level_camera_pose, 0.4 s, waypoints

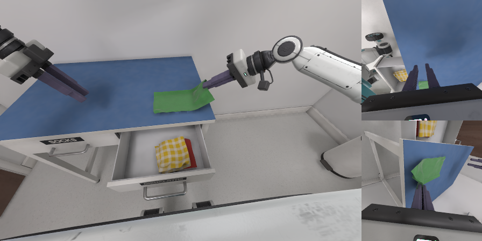R 108 314 434, -71 65 28, -69 -72 -9, 3. L -350 287 342, 41 91 8, -20 0 98, 25. Base. Head -7 52. Camera 1147, 0 78 62, 100 0 0
R527579358429565528431428491003 L412572336541591508480500598025 B500500500 E500500

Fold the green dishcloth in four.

R521573358444577531417445489003
